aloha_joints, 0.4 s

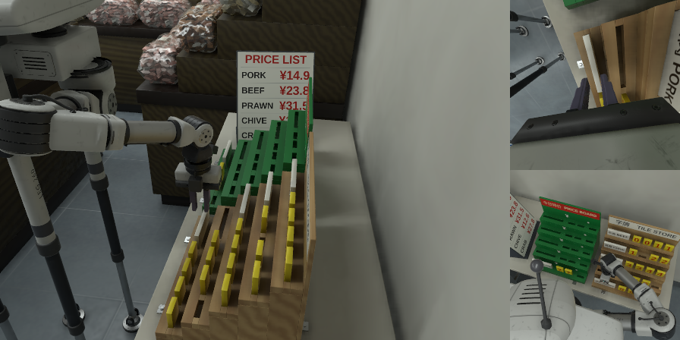R joints 84 108 -99 140 -86 71 -36, 540 -87 131, 1 0 -100, 100 0 1, 22. Torso joints 685. Base. Camera 761 -900 783, -8 84 -54, 99 11 3
[1.474, 1.881, -1.726, 2.450, -1.493, 1.236, -0.632, 0.20, 0.685, 0.000, 0.000, 0.000]

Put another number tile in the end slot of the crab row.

[1.658, 1.863, -1.776, 2.338, -1.506, 1.224, -0.932, 0.20, 0.685, 0.000, 0.000, 0.000]
